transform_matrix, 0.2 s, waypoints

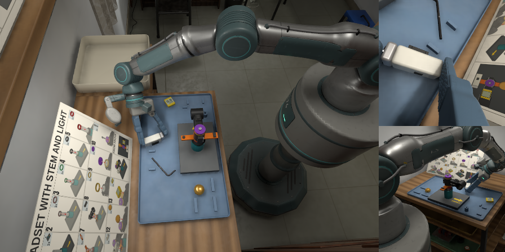R 681 255 33, -32 65 -69, 79 59 19, 77. Camera 464 571 801, 8 -48 -88, -98 -22 3
matrix: -0.530 0.787 -0.317 0.681 0.483 0.587 0.650 0.255 0.697 0.191 -0.691 0.033; gripper: 0.077

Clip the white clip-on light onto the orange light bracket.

matrix: -0.538 0.779 -0.322 0.680 0.478 0.596 0.645 0.255 0.695 0.193 -0.693 0.053; gripper: 0.070
